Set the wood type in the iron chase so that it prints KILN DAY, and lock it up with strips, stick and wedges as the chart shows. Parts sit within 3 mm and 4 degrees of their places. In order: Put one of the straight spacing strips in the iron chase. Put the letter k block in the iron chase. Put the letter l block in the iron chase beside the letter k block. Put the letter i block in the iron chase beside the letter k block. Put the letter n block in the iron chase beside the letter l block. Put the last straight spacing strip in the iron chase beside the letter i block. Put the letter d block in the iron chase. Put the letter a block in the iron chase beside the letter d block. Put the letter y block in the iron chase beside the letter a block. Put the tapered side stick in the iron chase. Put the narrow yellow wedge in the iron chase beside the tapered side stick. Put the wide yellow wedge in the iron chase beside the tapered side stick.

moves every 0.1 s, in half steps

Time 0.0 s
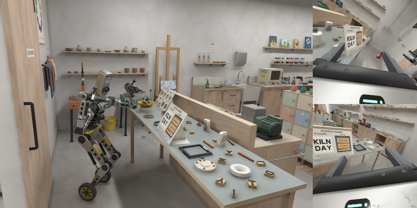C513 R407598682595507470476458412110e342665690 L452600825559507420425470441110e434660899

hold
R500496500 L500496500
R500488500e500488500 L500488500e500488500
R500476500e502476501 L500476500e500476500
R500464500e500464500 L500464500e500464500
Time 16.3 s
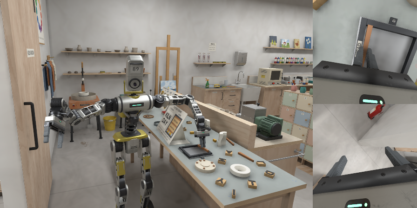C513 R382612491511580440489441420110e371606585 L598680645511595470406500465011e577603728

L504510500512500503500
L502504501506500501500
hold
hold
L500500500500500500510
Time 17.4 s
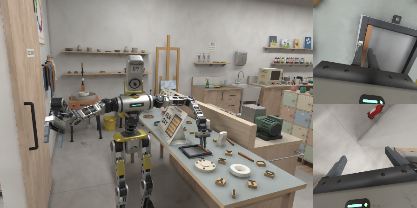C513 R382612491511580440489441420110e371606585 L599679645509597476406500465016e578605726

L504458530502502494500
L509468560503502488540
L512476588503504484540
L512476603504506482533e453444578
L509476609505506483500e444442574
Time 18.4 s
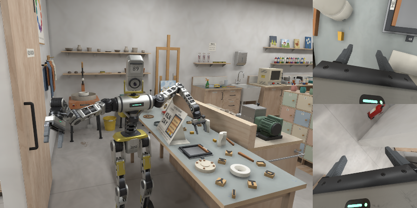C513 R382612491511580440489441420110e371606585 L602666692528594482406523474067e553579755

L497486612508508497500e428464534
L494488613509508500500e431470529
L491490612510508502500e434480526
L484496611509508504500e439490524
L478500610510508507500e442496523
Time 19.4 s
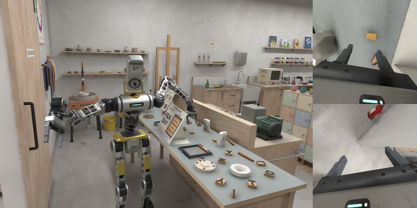C513 R382612491511580440489441420110e371606585 L590666748516599493401515493067e527565762

L433536573510510517500e516474479
L433540558509508519500e522486484
L445538537508508517500e531490483
L463530521506506511500e533494484
L479518508503502508500e523498488
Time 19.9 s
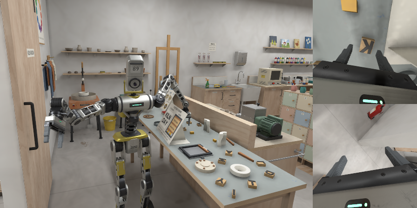C513 R382612491511580440489441420110e371606585 L575675761502600500400502501067e533561758

L492508503e511500494
hold
hold
L503520499
L503538497
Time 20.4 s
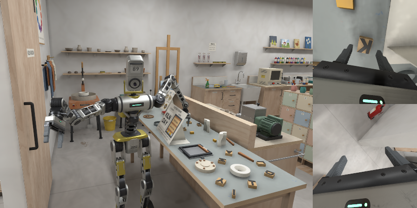C513 R382612491511580440489441420110e371606585 L574678762500600500400500501067e535562757

L503538497
L501524498499500497500
L498510499
L500502500
hold
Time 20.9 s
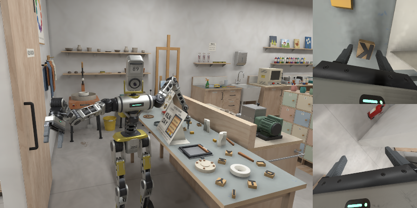C513 R382612491511580440489441420110e371606585 L574683761501600500400501501067e538566758

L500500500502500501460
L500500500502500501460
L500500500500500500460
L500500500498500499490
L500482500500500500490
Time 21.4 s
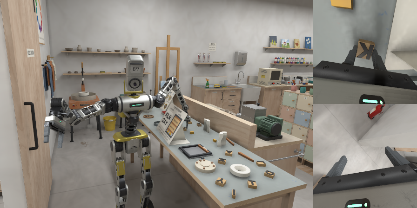C513 R382612491511580440489441420110e371606585 L574683761501600500400501501042e539566758

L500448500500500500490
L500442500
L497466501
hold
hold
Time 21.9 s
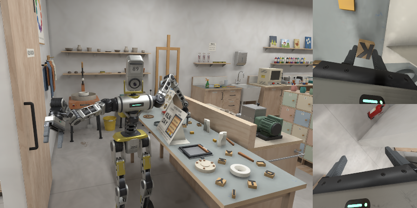C513 R382612491511580440489441420110e371606585 L574674761501600500400501501043e533560757

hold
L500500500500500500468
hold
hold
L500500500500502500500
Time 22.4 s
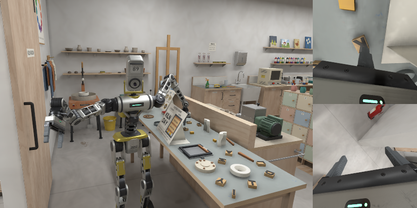C513 R382612491511580440489441420110e371606585 L574674761501600500400501501000e533560757

L503498499499512502500
L506496501498522504540
L509498500498530506540
L509498500495536507540
L510500498495538507535
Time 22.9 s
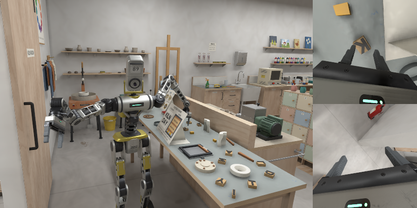C513 R382612491511580440489441420110e371606585 L576674761497600498402498519052e532563759

L509500500493538506500
L507502499492538508500
L507502499490538509500
L506502501491538507500
L503502503491538507500
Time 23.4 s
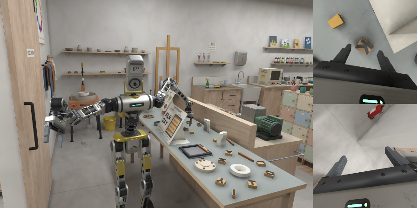C513 R382612491511580440489441420110e371606585 L578674761490599493415495552075e532570763

L500502504489536506500
L500502504486536507500
L500502504487532505500
L501504503489528504500
L500504500492522503500
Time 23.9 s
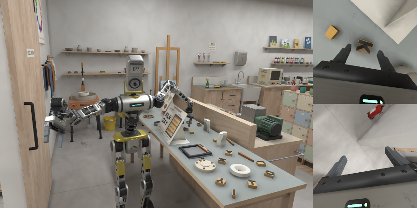C513 R382612491511580440489441420110e371606585 L578675762481597486438499578075e532576765

L498504499495514502500
L498502499497506501500
L500500500
hold
hold
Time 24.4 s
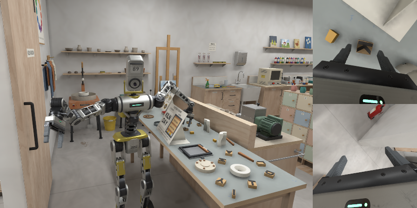C513 R382612491511580440489441420110e371606585 L578675762479597485443500582075e533578766

L498520499
L494538498502502501500
L497536497
L499524497
L498512499
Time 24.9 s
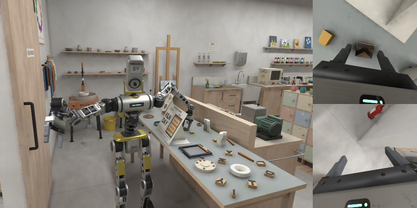C513 R382612491511580440489441420110e371606585 L577682761478597486444499583075e535581766

hold
hold
L500500500500500500460
L500500500500500500460
L500500500500500500460
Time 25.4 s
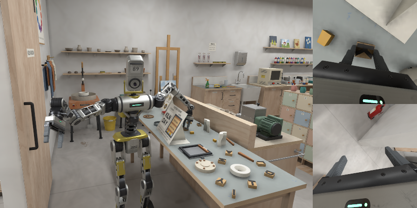C513 R382612491511580440489441420110e371606585 L577682761478597486444499583050e535581766

L500500500500500500490
L500494500500500500490
L500464500500500500490
L500438500
L500452500
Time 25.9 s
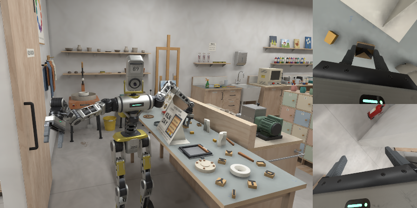C513 R382612491511579440489441420110e371606585 L577676761479597486444499583049e533577766

L500482500
hold
hold
hold
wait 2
L509488474502492494500
